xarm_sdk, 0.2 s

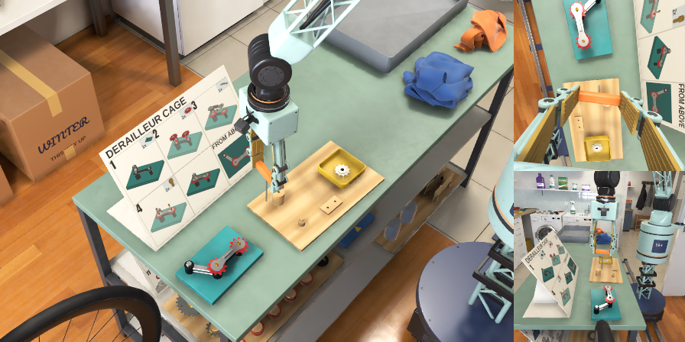R 576 -523 206, 0 0 -100, -28 -96 0, 78. Camera 1329 122 1385, -48 -43 -77, -68 74 1
arm.set_servo_cartesian([576.0, -523.0, 206.1, -179.9, 0.2, -16.1])
arm.set_gripper_position(378)

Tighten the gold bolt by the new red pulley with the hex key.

arm.set_servo_cartesian([592.1, -519.9, 206.6, -180.2, -0.1, 1.9])
arm.set_gripper_position(288)
